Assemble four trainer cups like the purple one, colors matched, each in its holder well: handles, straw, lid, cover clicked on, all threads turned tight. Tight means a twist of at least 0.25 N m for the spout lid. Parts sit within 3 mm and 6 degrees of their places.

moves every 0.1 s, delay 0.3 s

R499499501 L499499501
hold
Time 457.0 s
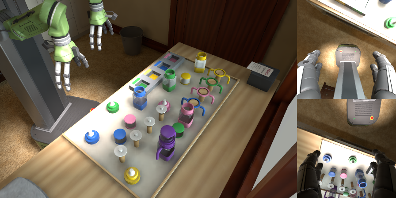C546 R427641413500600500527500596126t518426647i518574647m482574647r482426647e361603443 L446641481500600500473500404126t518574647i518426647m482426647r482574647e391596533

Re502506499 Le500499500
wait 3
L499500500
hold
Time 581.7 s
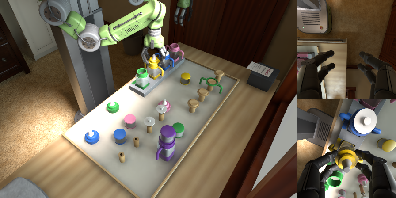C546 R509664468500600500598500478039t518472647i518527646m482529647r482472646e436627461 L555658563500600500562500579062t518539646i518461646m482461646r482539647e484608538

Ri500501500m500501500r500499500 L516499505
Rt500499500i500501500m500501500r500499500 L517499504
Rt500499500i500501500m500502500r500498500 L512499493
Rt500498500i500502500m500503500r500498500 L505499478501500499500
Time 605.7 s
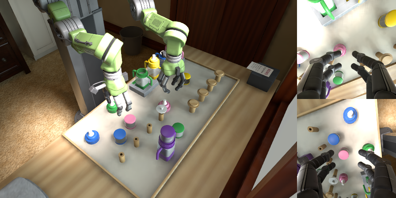C546 R470658386500600501441499581061t519462647i518538647m482538647r482462647e423611445 L525664417500600501593499538026t518521647i518479646m482480646r482520646e495607489

R463521482498496500500 L491502472
R468519489498497500500 L494502480
R475514497499498501500 L497501488
R482510502499498501500 L499499495
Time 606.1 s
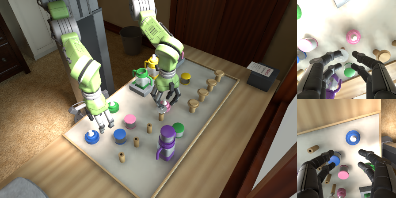C546 R451669372500600501435500576061t519462647i518538647m482538647r482462647e420610443 L518667397500600501593499538026t518521647i518479646m482480646r482520646e495597470

R490507504 L500499499
R495504505
R498501503500500500500
hold
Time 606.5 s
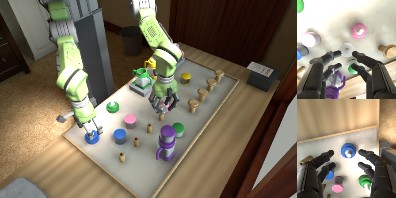C546 R443675372500600500433500574061t519462647i518538647m482538647r482462647e417612445 L517667393500600501593500538026t518521647i518479646m482480646r482520646e495593467

hold
L500499502
hold
R500498502
R501498503
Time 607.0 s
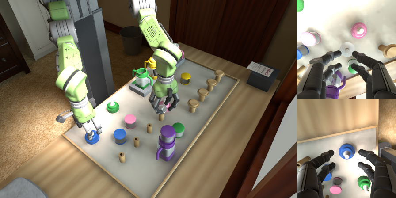C546 R443675372500600500433500574061t519462647i518538647m482538647r482462647e417612445 L517667393500600500593500538026t518521647i518479646m482480646r482520646e495593467

hold
hold
hold
L500505502
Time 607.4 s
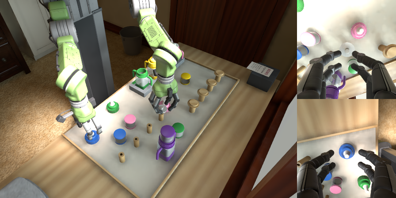C546 R443675372500600500433500574061t519462647i518538647m482538647r482462647e417612446 L517667393500600500593500538026t518521647i518479646m482480646r482520646e495593467

Re500501499 L500510502e502495497
L500509503
L500505502
L500503502
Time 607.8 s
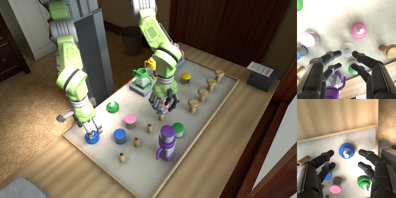C546 R443675373500600500433500574061t519462647i518538647m482538647r482462647e417612446 L517669393500600500593500538026t518521647i518479646m482480646r482520646e495593466

L500501502
hold
hold
hold
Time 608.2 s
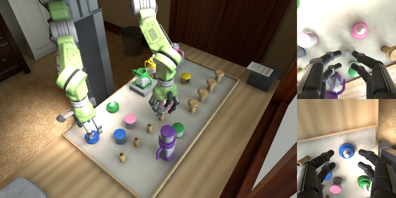C546 R443675373500600500433500574061t519462647i518538647m482538647r482462647e417612446 L517672393500600500593500538026t518521647i518479646m482480646r482520646e495592466

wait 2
L500499503
hold
L500499503
hold
L500499502
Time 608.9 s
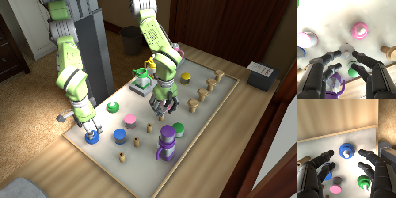C546 R443675373500600500433500574061t519462647i518538647m482538647r482462647e417612446 L517672394500600500593500538026t518521647i518479646m482480646r482520646e495592466

Lt500499500i500501500m500501500r500499500
Lt500495500i500505500m500504500r500496500
hold
Lt500495500i500505500m500504500r500496500
Lt500495500i500505500m500504500r500496500
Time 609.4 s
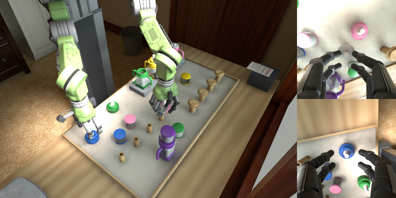C546 R443675373500600500433500574061t519462647i518538647m482538647r482462647e417612446 L518672394500600500593500538023t518519647i518481646m482481646r482519646e495593466

Lt500495500i500505500m500504500r500496500
Lt500495500i500505500m500504500r500496500
Lt500501500i500499500m500504500r500496500
Lm500504500r500496500
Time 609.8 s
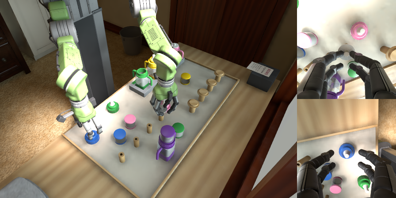C546 R443675373500600500433500574061t519462647i518538647m482538647r482462647e417612446 L517672394500600500593500538012t518514647i518486647m482485646r482515646e495593466

Li500500499m500504500r500496500
Lm500504501r500496501
Lm500504500r500496500
Lt500499500
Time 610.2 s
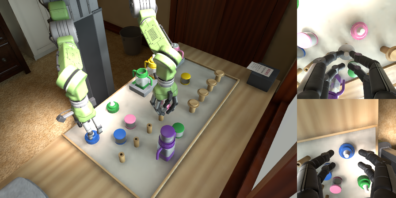C546 R443675373500600500433500574061t519462647i518538647m482538647r482462647e417612446 L517672394500600500593500538013t518514647i518485647m482490646r482510646e495593466

Lt500495498i500506498m500505497r500495497
Lt500491497i500511496m500510495r500490495
Lt500490496i500514495m500512494r500488494
hold
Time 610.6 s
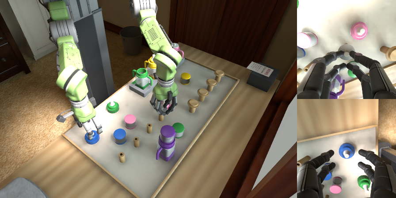C546 R443675373500600500433500574061t519462647i518538647m482538647r482462647e417612446 L517672394500600500593500538010t518513646i518486646m482494646r482506646e495593466

L500498502
L500496502
L500492502
L499487502
L499483501
L500481502
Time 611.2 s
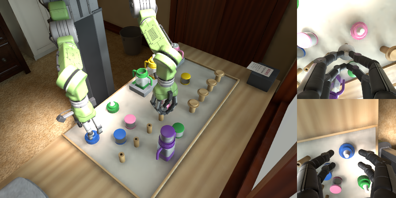C546 R443675373500600500433500574061t519462647i518538647m482538647r482462647e417612446 L518671394500600500593500538009t518512646i518487646m482494646r482506646e495593467

L500480502
L500479502
L499477502
L499474503
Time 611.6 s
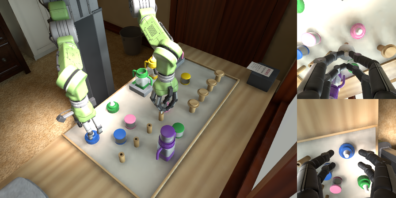C546 R443675373500600500433500574061t519462647i518538647m482538647r482462647e417612446 L518664394500600500593500538009t518512646i518487646m482494646r482506646e495593468

L496468510
L492463520
R500499502 L487468533
L482477544
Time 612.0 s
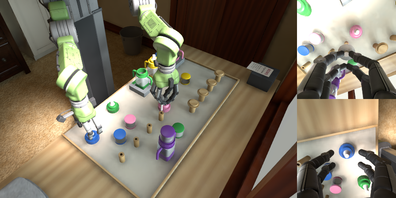C546 R443675372500600500433500574061t519462647i518538647m482538647r482462647e417612446 L517653395500600500593500538009t518512646i518487646m482494646r482506646e494592470

L479487550
L478494552
L478498552
L478500551
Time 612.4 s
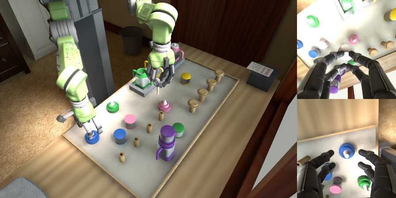C546 R443675373500600500433500574061t519462647i518538647m482538647r482462647e417612446 L511641410500600499593500538009t518512646i518487646m482494646r482506646e489598485

L480501547
L483501541502501501500
L487502533
L490504525
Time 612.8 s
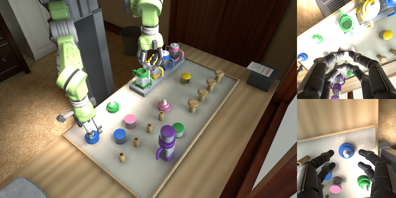C546 R443675373500600500433500574061t519462647i518538647m482538647r482462647e417612445 L502640432500600499593500538009t518512646i518487646m482494646r482506646e482603505

L493505516501500500500
L496503509
L498502505
hold
